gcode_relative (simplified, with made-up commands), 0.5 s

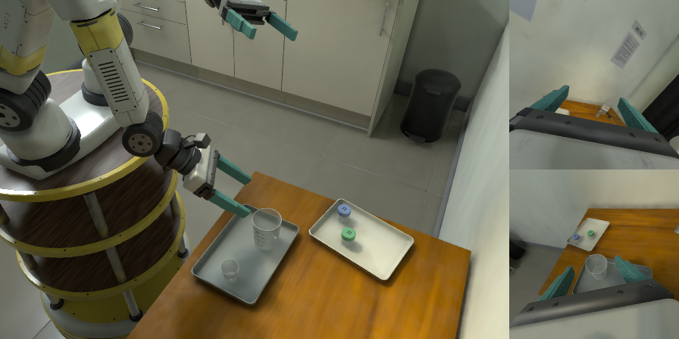R 595 -64 171, 69 30 -66, 40 -92 0, 90. L 549 185 439, 84 -53 -7, -49 -82 29, 110. Camera 880 -636 854, -30 66 -69, 91 42 1

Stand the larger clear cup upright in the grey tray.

M2
